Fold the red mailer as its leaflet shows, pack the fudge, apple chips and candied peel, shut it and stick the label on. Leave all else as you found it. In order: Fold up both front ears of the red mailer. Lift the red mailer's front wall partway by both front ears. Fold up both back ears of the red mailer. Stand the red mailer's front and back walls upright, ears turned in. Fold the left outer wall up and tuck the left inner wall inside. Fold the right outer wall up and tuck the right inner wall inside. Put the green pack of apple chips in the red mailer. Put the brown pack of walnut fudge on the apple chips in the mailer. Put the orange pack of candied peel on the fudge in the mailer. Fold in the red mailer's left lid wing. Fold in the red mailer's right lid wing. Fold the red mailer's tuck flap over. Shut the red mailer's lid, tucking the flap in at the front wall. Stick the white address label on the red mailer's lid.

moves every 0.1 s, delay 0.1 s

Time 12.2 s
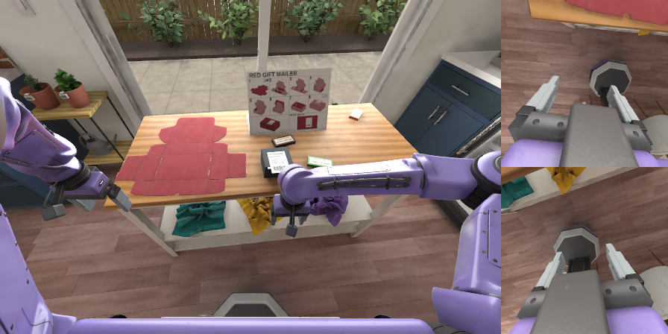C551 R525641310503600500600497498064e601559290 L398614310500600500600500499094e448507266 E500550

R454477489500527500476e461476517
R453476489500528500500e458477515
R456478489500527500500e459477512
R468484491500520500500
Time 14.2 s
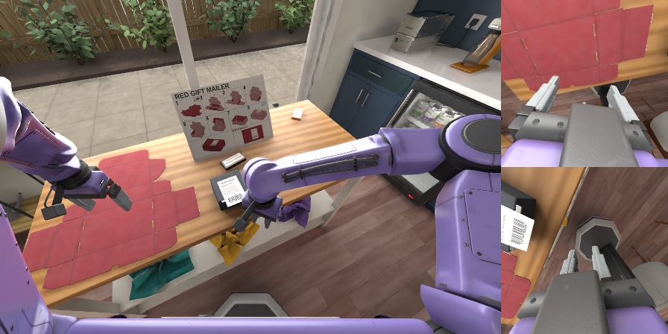C551 R505630305504600498590496457030e580547297 L399614310500600500600500499094e447507261 E500550

B552497436
B544497445
R499499497 L499499497 B534498456
B524499472
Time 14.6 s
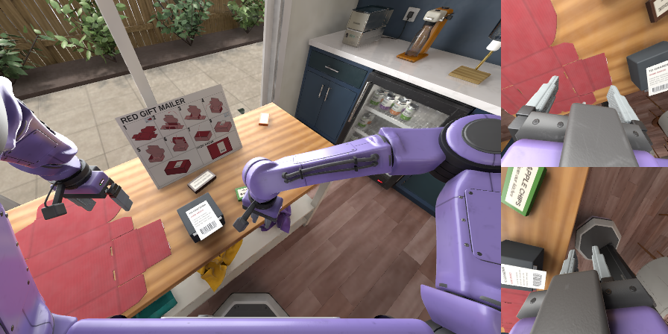C551 R505630305504600498590496456030e581547296 L399613310500600500600500499094e448507263 E500550

B511499488
R498499498500499500500 L498499496 B503499500
B499499510
B499499520
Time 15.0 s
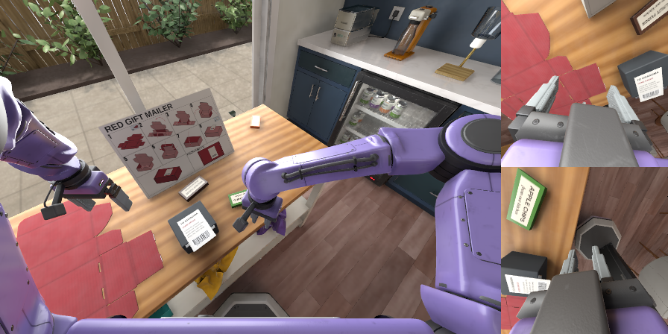C551 R505630305503600498590496457030e582547297 L399613310500600500600500499094e449507266 E500550

R500500500 B500499530
R499500501 L499501501 B500499539
B501499548
B500499556
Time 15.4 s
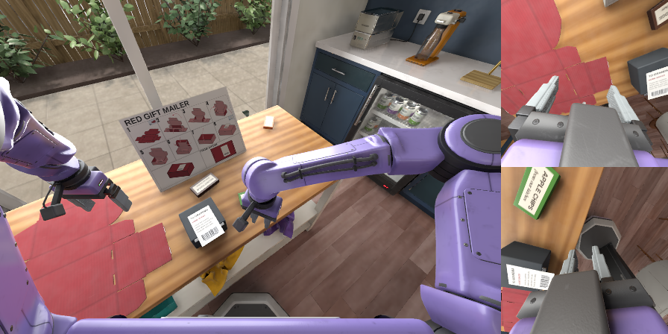C551 R505630305503600498590496457030e583547296 L398613309500600500600500499094e449506267 E500550

L499500498 B500499564
L499500498 B500499570
R500500500 B500499575
B500499580
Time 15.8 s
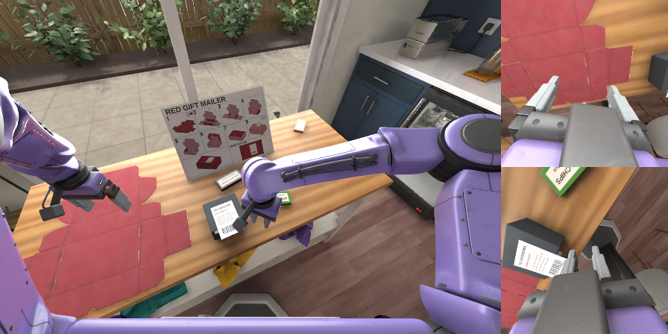C551 R505630306503600498590496457030e584547296 L398613309500600500600500499094e450507268 E500550

R499500500 B500499584
B501499586
B501499588
B501499589
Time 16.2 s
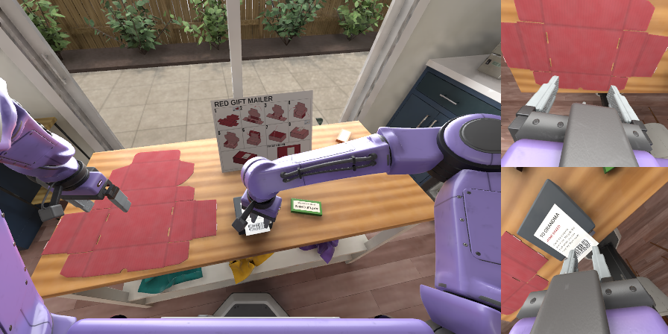C551 R505630306503600498590496457030e584547295 L398613309500600500600500499094e450506268 E500550

B501499588
B501499585
B500499582
B500499578
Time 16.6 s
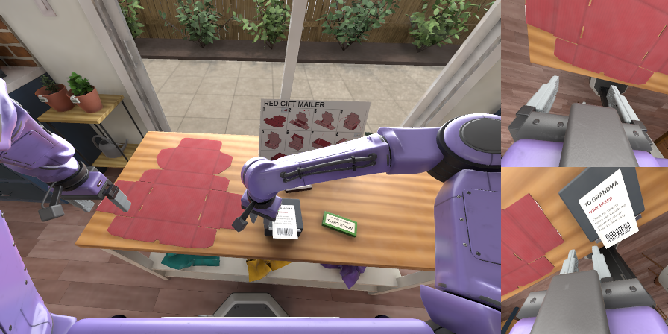C551 R504630306503600498590496457030e584547295 L398613309500600500600500499094e450506267 E500550

B501499572
B501499566
B501499560
B501499553
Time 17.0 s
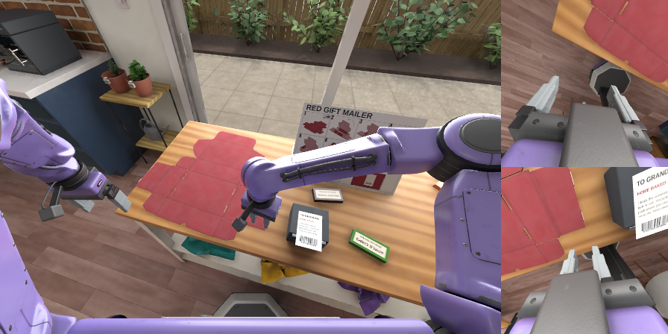C551 R504630306503600498590496457030e583547296 L398613309500600500600500499094e449506267 E500550

L501500500 B501499544
R501500500 B501499535
B501499525
R502500500 L501499501 B501499515
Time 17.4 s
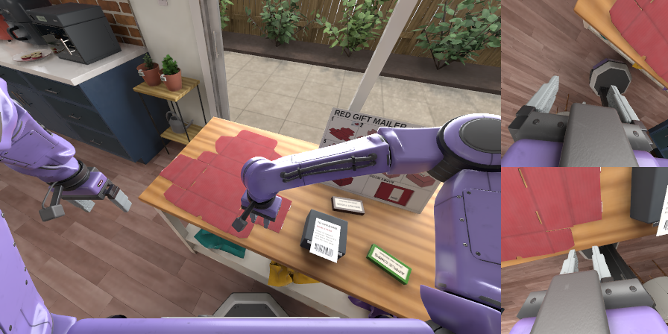C551 R505630306504600498590496457030e582547297 L398613309500600500600500499094e449506267 E500550

L502499501 B500499507
L501499501
hold
hold
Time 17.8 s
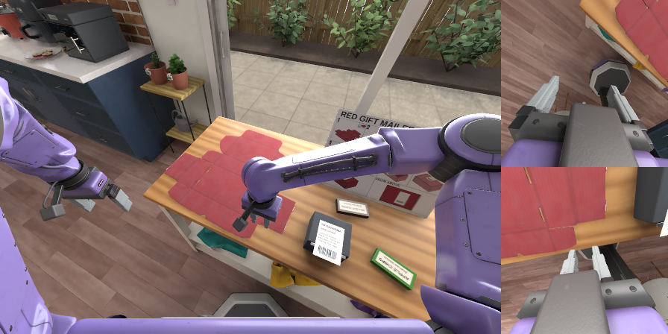C551 R505630306503600498590496457030e582547298 L399613310500600500600500499094e448506266 E500550

hold
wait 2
B500500500
L501501499
L504505499497502499500
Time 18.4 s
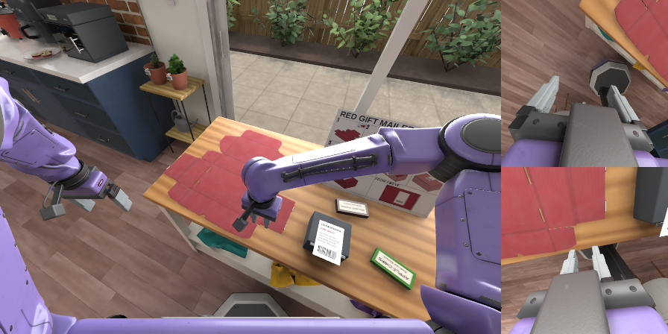C551 R505630306503600498590496457030e582547298 L398613310500600500600500499094e448506266 E500550

L511512497494505497500e493502507
L519521495489510495500e487505513
L528530492484514493500e481507518
L536537488480519492500e476511524
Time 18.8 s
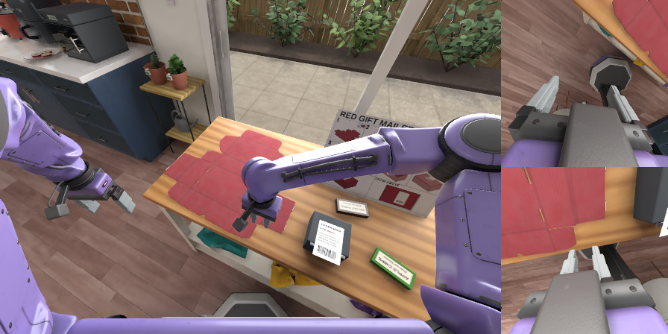C551 R505630306503600498590496457030e582547298 L401616309502600495600497495094e447507268 E500550

L544541485477522490500e471515529
L550543483475526489500e466520532
L554543483475529488500e460525534
L556540486477532487500e456531535
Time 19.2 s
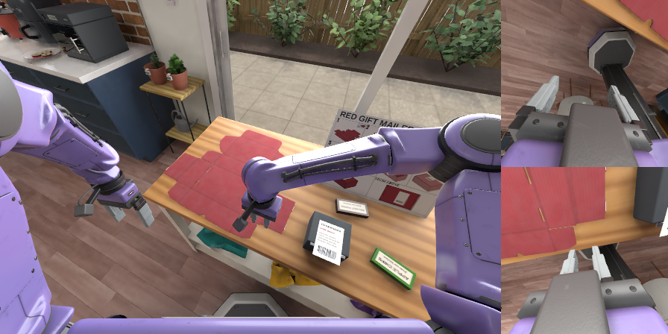C551 R505630306503600498590496457030e582547298 L414628305508595470596484475094e439511276 E500550

L557536491481534487500e453537534
L556532500487533486500e451542531
L554527510493531487500e449547527
L550522523500527487500e447550522
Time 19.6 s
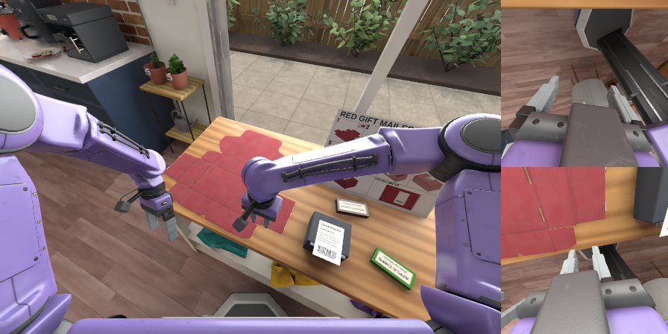C551 R505630306503600498590496457030e582547298 L431641301505584447578464449094e425522287 E500550

L543516537507522488500e447552516
L533510551514515490500e446554509
L520505562519507492500e448553502
L505499571522500495500e450553496
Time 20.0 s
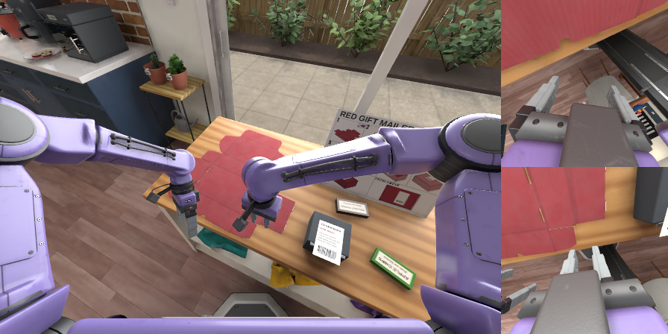C551 R505630306503600498590496457030e582547298 L446647310501585448556456430094e409538294 E500550

L488495575524493498500e454548490
L470492576525487501500e457544485
L454490572524482504500e460541481
L442488565522480506500e465536480
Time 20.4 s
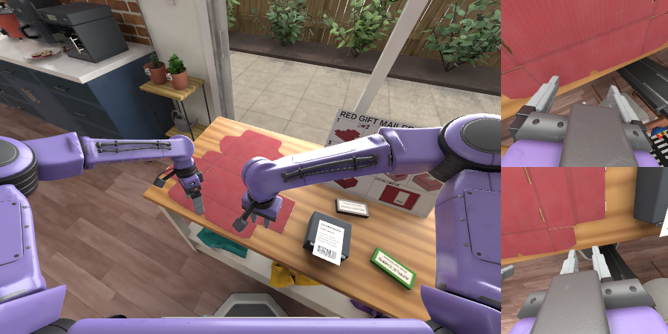C551 R505630306503600498590496457030e582547298 L445646332506595470557472423094e395554292 E500550

L435488555519479507500e469530478
L434488544516480508500e475524480
L438490533513482508500e480518482
L448491524510485507500e485512485
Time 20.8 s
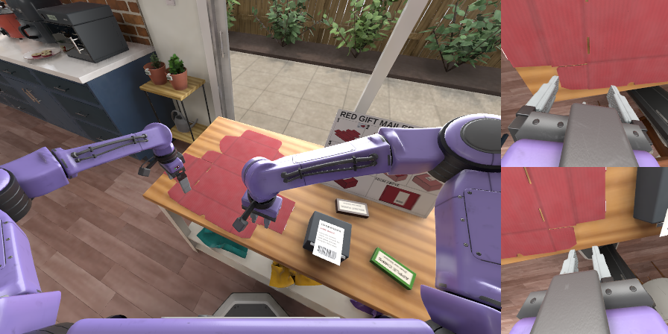C551 R505630306503600498590496457030e582547298 L426642351504600492574492434094e384564286 E500550

L462494515507489505500e490508490
L478496508e494506494
L490498504502497502500e497502496
L497499501501499501500
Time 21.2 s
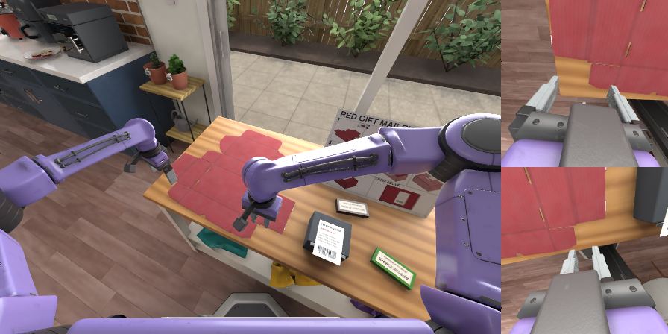C551 R505630306503600498590496457030e582547298 L412640358498600501583502445094e380568282 E500550

hold
hold
hold
R500519500500500500470 L500519500500500500460
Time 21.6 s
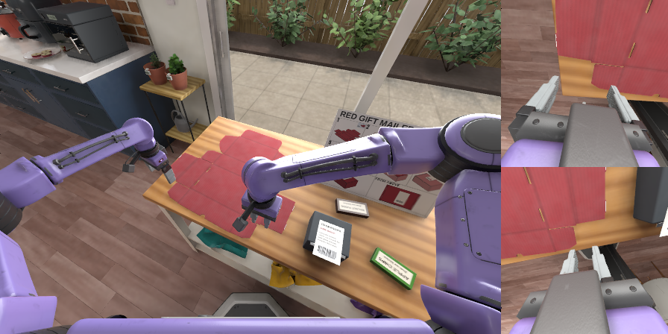C551 R505630306503600498590496457030e582547298 L411640358497600502584503446094e380568282 E500550

R499538501e494521509 L500535500500501500460
R499554502e491531512 L500536500500501500460
R498557502e490534512 L500523501500501500460
R499542501 L500509501500500500460
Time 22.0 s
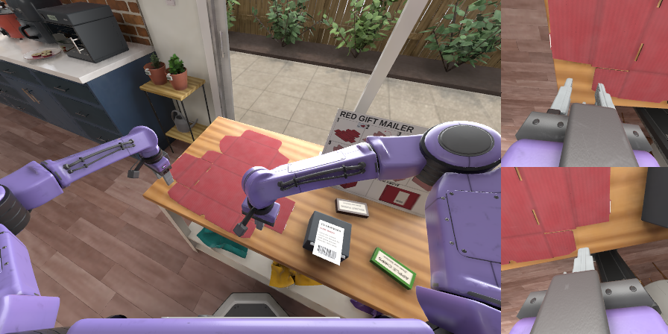C551 R505641306504600498590496457000e580552300 L411648358497600502583503445030e381570283 E500550

R500524499 L500502499500500500484
R500508499501499501500 L500500499
hold
hold
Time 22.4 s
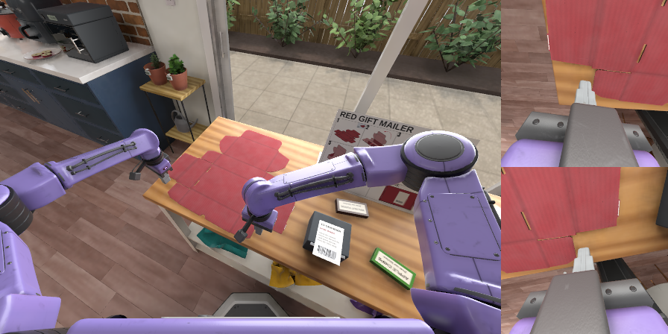C551 R504650306503600498590496457000e578559302 L411650358497600502583503445000e381571283 E500550

hold
R499514501 L501513500
R498526502 L502525499500499500500
R498530502e491519505 L503529498e503513503
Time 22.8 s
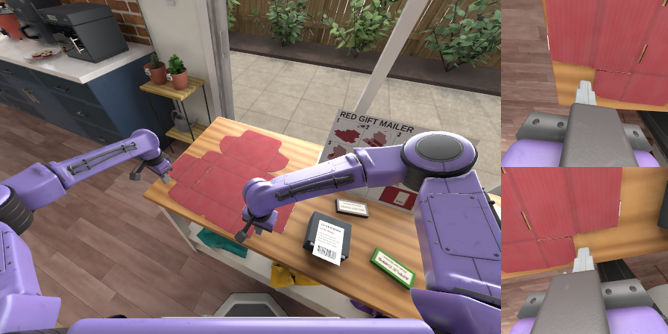C551 R504650306503600499591497458000e578559302 L411650358497600502583503445000e381571283 E500550

R498523503e495516503 L503523499
hold
R499505500 L501505499
hold
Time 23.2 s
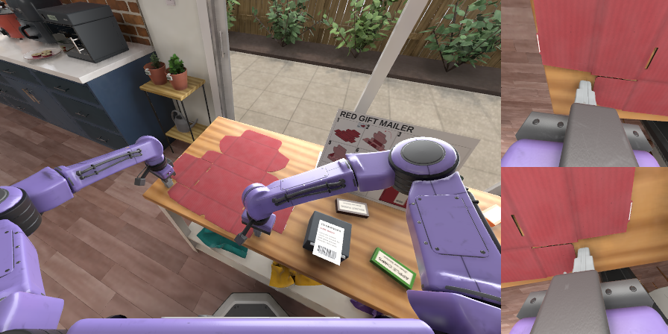C551 R504657307503600499591497458000e576563303 L412657358497600502584504446000e382574285 E500550

hold
R496503502 L505503497
R493502503 L507502496
R491501504 L509501495
L507501496
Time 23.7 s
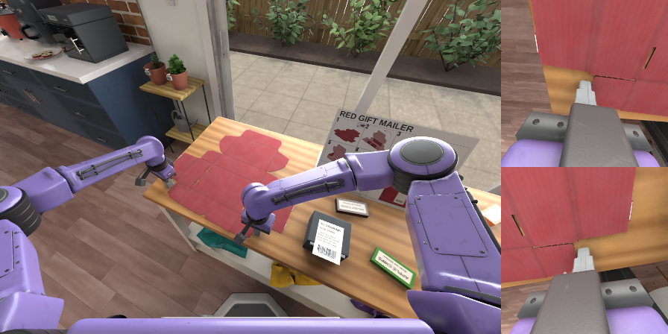C551 R503657308503600498591496458000e575563304 L412657358496600502584504446000e382574285 E500550

R494500503 L504500498
hold
L503499499
hold
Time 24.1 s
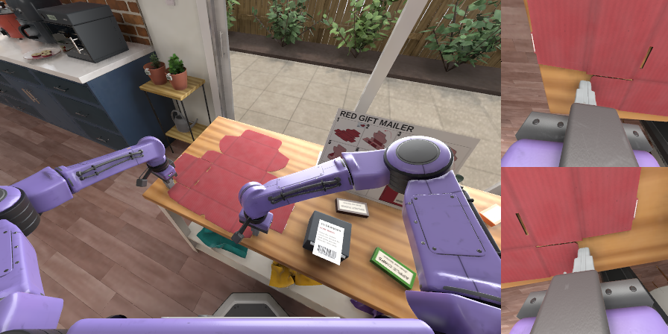C551 R502657308504600498590496458000e574563304 L413657357496600502584504446000e382574284 E500550

hold
hold
R497496502508502497500 L503496498506499495500
R496491502515504495500e481481501 L504492498512496490500
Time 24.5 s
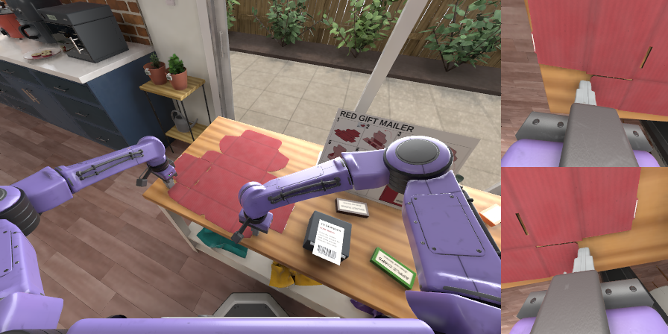C551 R502657308504600498590496457000e574563304 L413657357496600502584504446000e382574284 E500550

R494485503521508497500e480475500 L505486497514493484500
R491479503522509502500e488475498 L508481494511491480500
R488475506521508511500e503480496 L513476492503493477500
R484474509518504518500 L519475490495496476500
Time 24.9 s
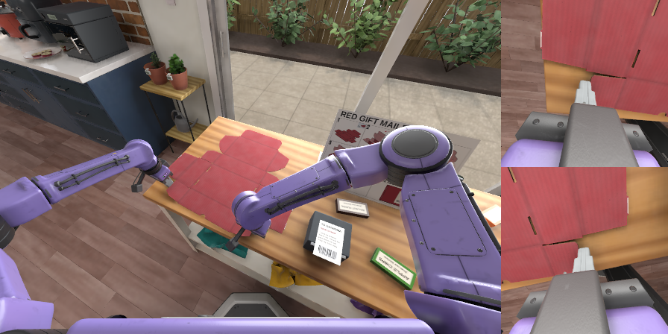C551 R501653308508598517587501450000e569557304 L414653356510598516588498453000e376573276 E500550

R477475514516502522500 L526477487490498475500
R471479518514500523500 L532482484488500475500
R465485521513498524500 L536489481486502475500
R465491520511496523500 L534492483486504477500
